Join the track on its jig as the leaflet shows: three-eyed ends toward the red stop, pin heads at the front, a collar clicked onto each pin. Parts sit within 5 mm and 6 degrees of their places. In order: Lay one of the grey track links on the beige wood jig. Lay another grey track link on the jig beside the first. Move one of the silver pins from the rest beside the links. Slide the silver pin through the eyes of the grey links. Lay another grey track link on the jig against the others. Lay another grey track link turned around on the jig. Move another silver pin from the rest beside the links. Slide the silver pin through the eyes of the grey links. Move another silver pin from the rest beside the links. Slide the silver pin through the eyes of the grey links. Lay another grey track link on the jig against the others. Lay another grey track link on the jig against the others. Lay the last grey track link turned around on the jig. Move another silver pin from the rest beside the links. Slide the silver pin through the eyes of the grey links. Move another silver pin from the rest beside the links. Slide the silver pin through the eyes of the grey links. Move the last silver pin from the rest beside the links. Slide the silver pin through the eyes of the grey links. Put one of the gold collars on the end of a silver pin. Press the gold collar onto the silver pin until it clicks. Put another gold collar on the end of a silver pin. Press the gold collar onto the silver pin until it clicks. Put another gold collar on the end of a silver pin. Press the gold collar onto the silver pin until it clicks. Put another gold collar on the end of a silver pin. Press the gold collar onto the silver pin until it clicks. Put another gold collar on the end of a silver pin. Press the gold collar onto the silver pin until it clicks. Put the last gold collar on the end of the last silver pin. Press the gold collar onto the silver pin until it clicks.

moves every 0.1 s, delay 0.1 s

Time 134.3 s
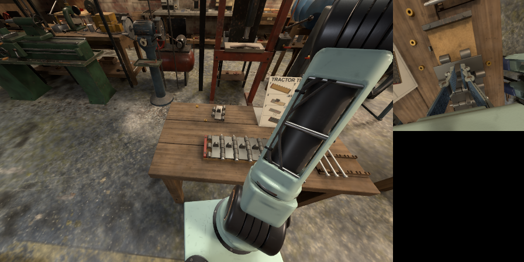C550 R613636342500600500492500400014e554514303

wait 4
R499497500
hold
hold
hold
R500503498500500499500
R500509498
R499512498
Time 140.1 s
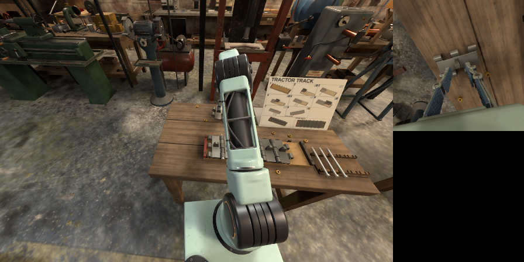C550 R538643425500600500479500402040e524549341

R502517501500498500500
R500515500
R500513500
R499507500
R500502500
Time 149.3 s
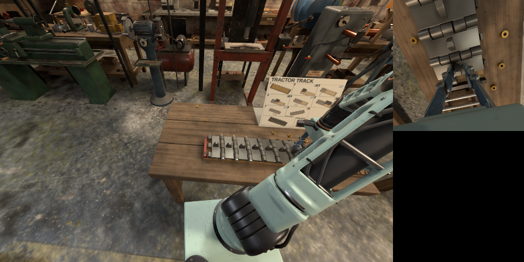C550 R629645340498600500508500600030e582522290

R503481499500503499500
R507477497500507499500
R513483495500513498500
R518493494499517498500
R519498495499517498500
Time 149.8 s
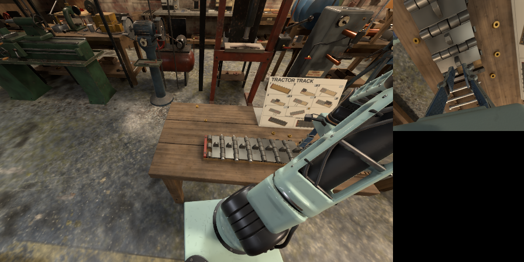C550 R635637338501600500526500597024e579519289

R519501495499517498500
R518502495499518498500
R518501494499518497500
R518501494498517497500
R518502495498517498500
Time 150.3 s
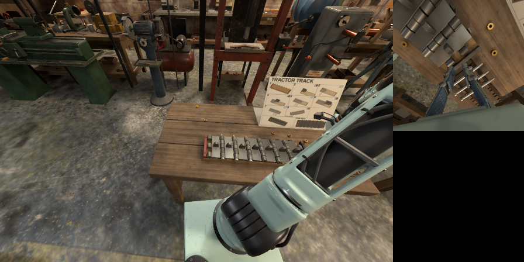C550 R645637335505600497556500583024e582522292

R519502494498518498500
R519501493498518498500
R517501494499517498500
R518502495499517498500
R518502494498517498500
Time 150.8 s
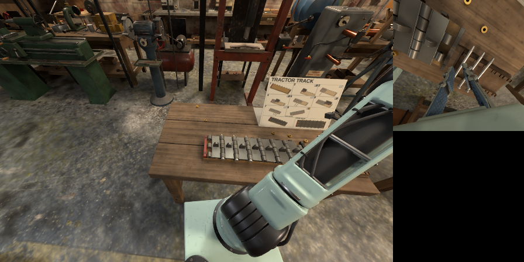C550 R655638332506600492581500559024e585528296

R518501495497517498500
R518501495497517499500
R518502494498517499500
R519502494498518499500
R519502494498518499500
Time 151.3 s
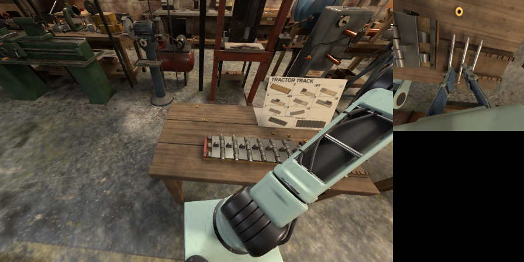C550 R665639329504599486596500528024e591536301

R518503494497517499500
R517504494497516499500
R517505495498516499500
R515506495498514499500
R511507496499510500500
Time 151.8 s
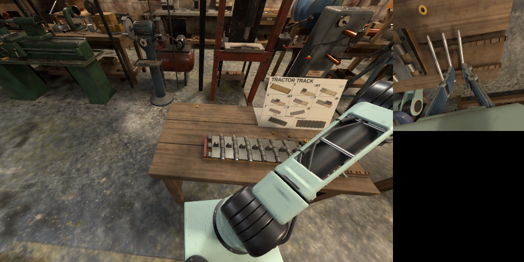C550 R675641326500598481600500498024e598548304

R506506498499506500500
R503503499
hold
hold
hold
hold
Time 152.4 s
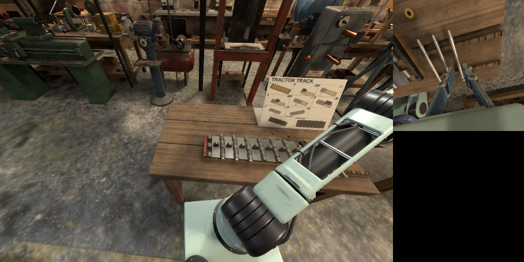C550 R676643325499598480600500493024e600552304

hold
R501500501
hold
hold
hold
R500510499501501500500
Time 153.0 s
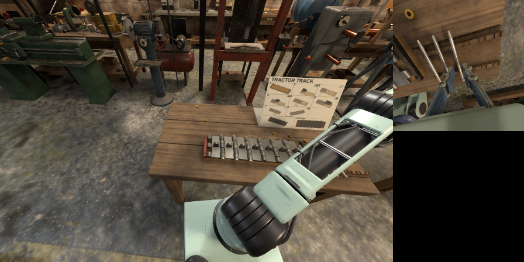C550 R677643325498598480600500493024e600552304

R500519498
R500521499
R500516500
R500509500
hold
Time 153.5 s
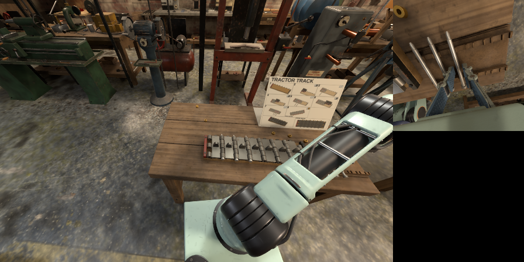C550 R677651325498598481600500492024e602555304

hold
R500500500500500500476
R500500500
hold
hold
hold
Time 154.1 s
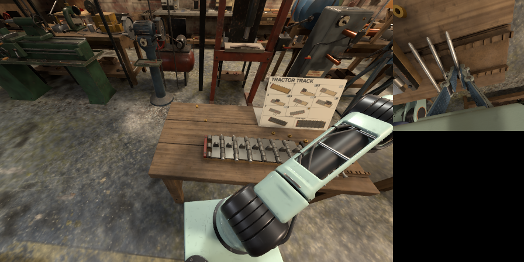C550 R676652325498598481600500492009e602555304

hold
hold
hold
R499486500
R496473499
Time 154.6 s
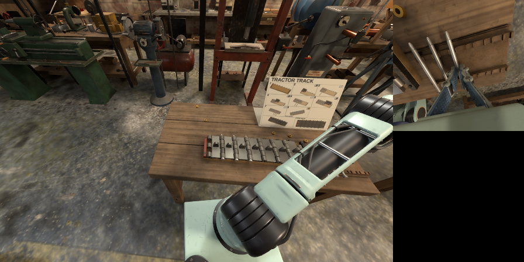C550 R676651325498598481600500492009e601554304

R485466496
R472469493
R461479490
R453491488
R452497488499501501500
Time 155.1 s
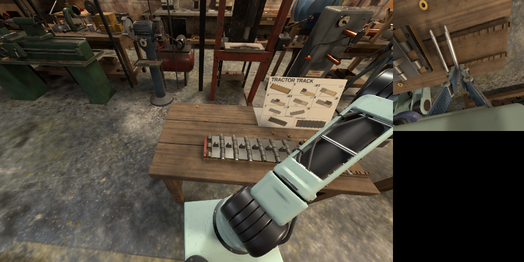C550 R663637321499598481600499492009e588532301

R451497488
R451497487
R451498487
R452498487
R452497488
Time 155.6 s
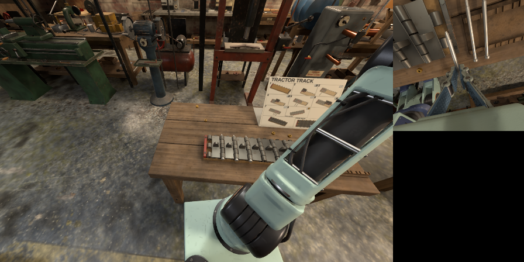C550 R635636314499598481600499491009e570516295

R451497487
R451498487
R452498488
R451498488
R452498487
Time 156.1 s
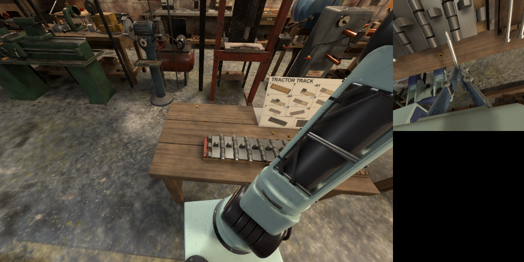C550 R608635307499598481600499491009e553506285

R452499487
R455504489
R460509490
R473514493
R487516496
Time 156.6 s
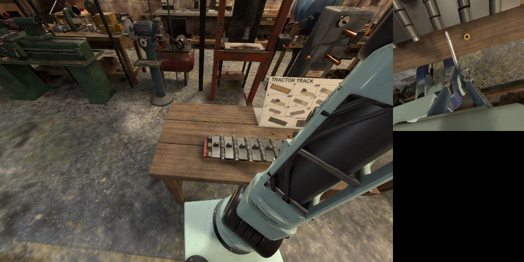C550 R584638301499598481600500491009e543502277

R496511499
R499503500500501500500
hold
hold
R500510502
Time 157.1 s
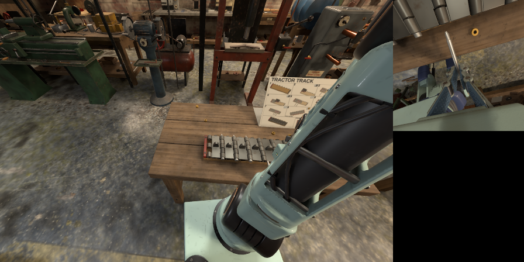C550 R582642301498598481600500490009e544503279

R499520503
R499518506500500499500
R499511510
R500504512
R502501514
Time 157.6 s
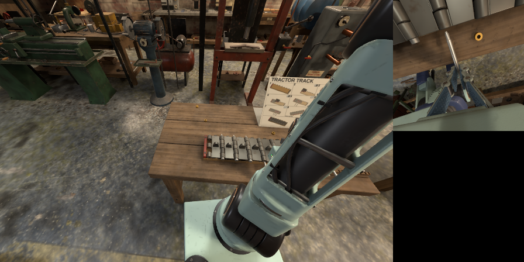C550 R582649304499598480600499490009e549506287

R502499518
R502499521
R503500525501500500500
R503500527
R503499525
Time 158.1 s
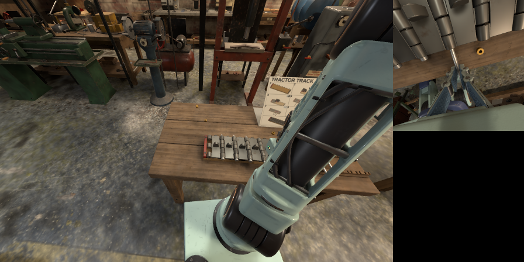C550 R583649315499598480599499490009e551508293

R502499521
R501499512
hold
hold
hold
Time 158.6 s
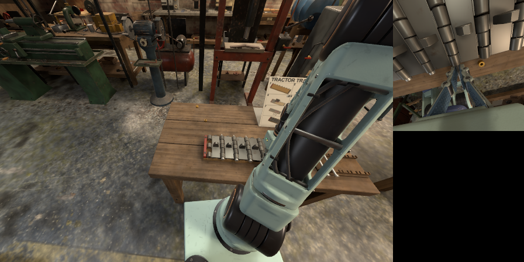C550 R584649323499598481600499490009e551510296

R500499500500500500518
hold
hold
hold
hold
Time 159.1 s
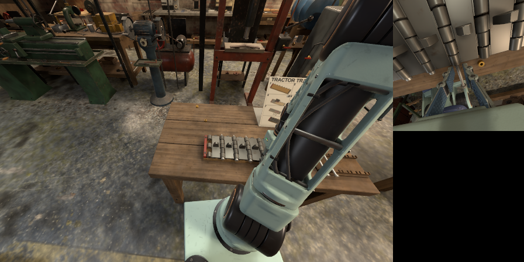C550 R584649323499598481600499490027e551510296

hold
R499500492
R497499479
R497497466
R496496456
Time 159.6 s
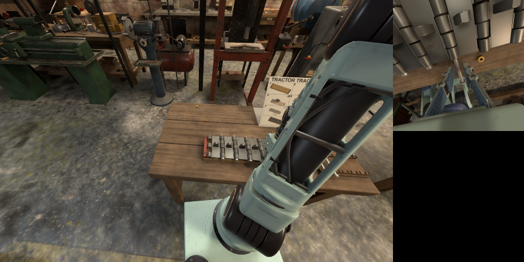C550 R583648314499598481600499490027e550507291

R498496459
R503497470
R509499485
R512500499
R511500512
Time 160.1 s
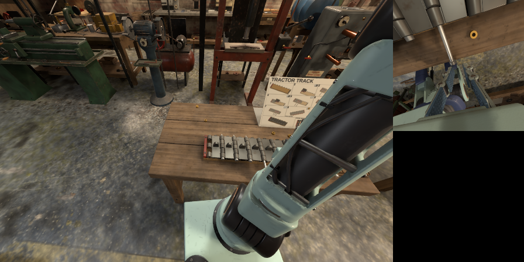C550 R586647301499598481600499490027e549505284

R507500521
R504500527
R503500530
R503500530
R502500526e506506509
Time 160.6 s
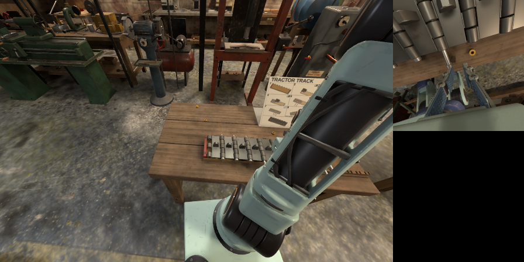C550 R588647315499598480600499490027e552508292

R502500521e505505506
R502500516e503503506
R501500511e501502505
R500500504
hold
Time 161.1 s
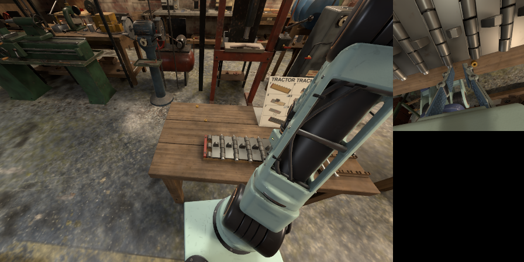C550 R589646322499598480600499490027e553510295

hold
R503486497501500500497
R510475493
R527479493
R545490499
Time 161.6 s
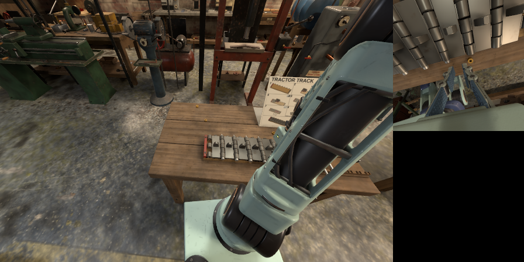C550 R595639321499598481600499490024e553507290

R554498503
R553500504
R555501504
R555502505
R554502505
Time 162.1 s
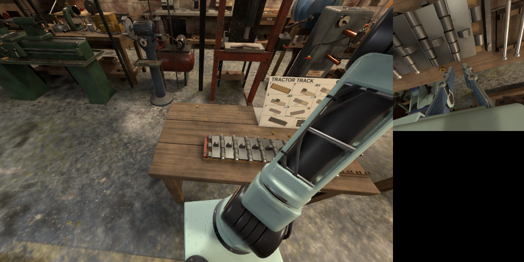C550 R625639322498598481600500490024e568516297

R554501505500499499500
R555501505
R555501505
R552502505
R549504504
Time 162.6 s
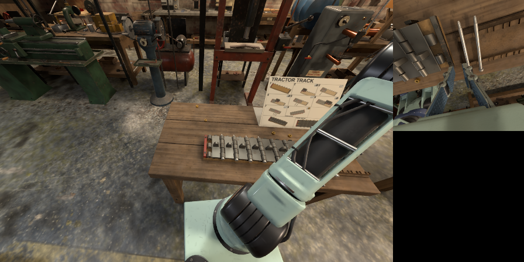C550 R654639325498598480600500491024e586532302

R538508503
R524510502
R511506502500499499500
hold
hold
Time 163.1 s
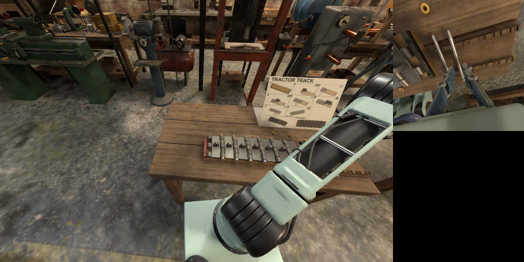C550 R666642326498598480600500492024e594542304

hold
R501510500
R502520500501500500500
R502522500
R500517499
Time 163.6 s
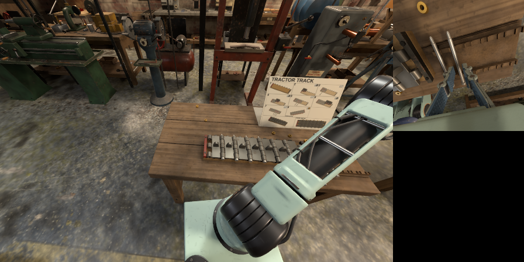C550 R667649326498598481600500492024e596545304

R500509500
hold
hold
R500500500500500500477
hold
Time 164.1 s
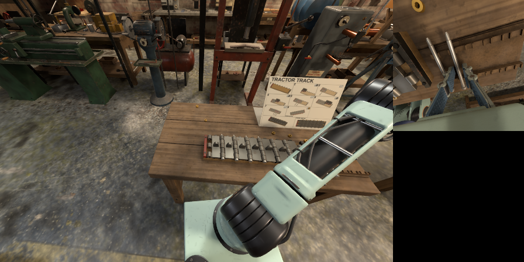C550 R667651326498598481600500492023e596546305

hold
hold
hold
hold
hold
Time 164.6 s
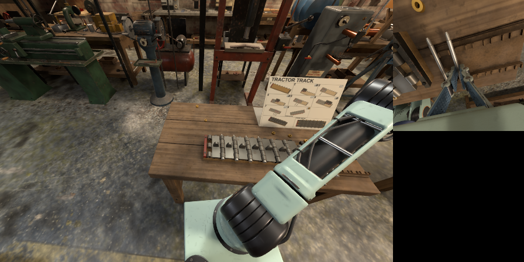C550 R667651326498598481600500492009e596546305

hold
R499484499
R495469498
R481465493
R467471487
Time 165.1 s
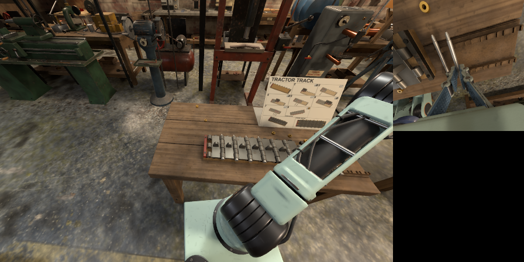C550 R663641324499598481600500492009e591538302

R456480482
R451491480
R450497480499501501500
R449497479
R448496479
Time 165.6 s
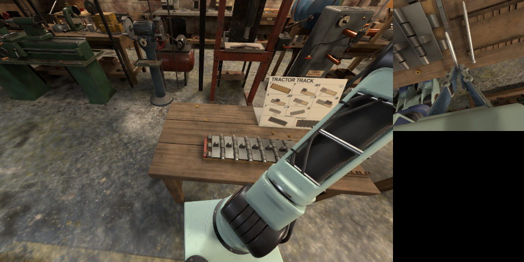C550 R637636314499598481600499491009e573518294

R448497479
R449497480
R450498480
R452502480
R457508482
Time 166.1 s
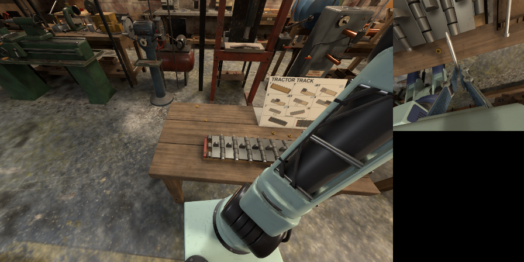C550 R609635303499598481600499491009e555506283

R470514488
R484517494
R494511498
hold
hold
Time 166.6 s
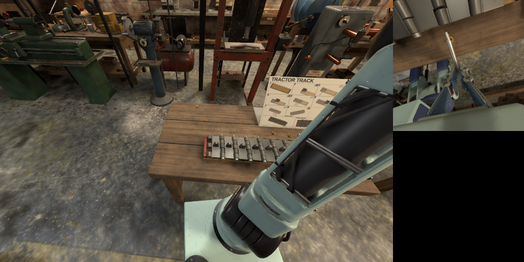C550 R600641299498598481600500491009e553505283

hold
R501510501
R500520502
R500518506
R500510510500500499500
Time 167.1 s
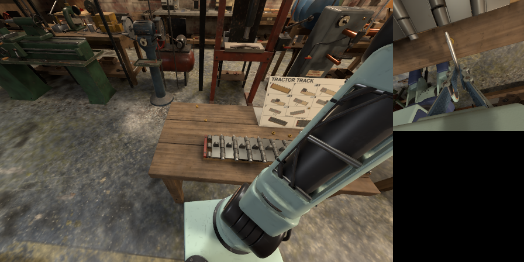C550 R600647300498598480600500491009e557508287

R501504512
R502501514
R502499518
R501500521
R502500525
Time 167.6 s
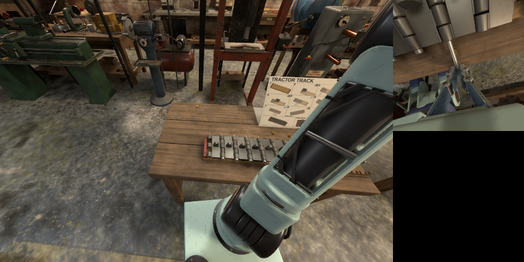C550 R601648309499598480600499491009e558510292

R503499526
R503499525
R502499521
R501498512
hold
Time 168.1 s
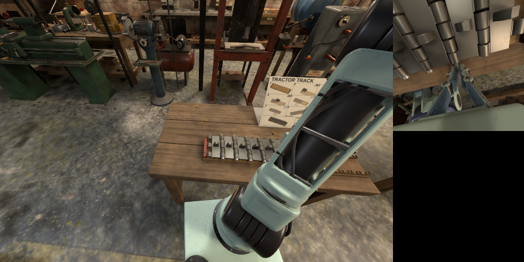C550 R602648320499598480600500491009e560513297

hold
hold
R500499500500500500518
hold
R500500500
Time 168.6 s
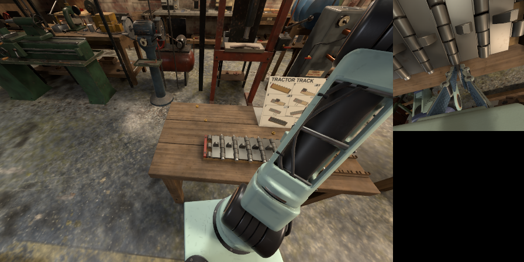C550 R602648321499598480600499491023e560513297

hold
R499500492
R498498478
R497497464
R496496455
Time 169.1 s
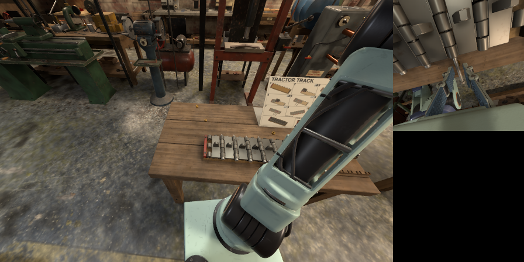C550 R601648312499598480600499491027e558510293

R498496458
R503497468500500500500
R508499485
R512500500
R511500512
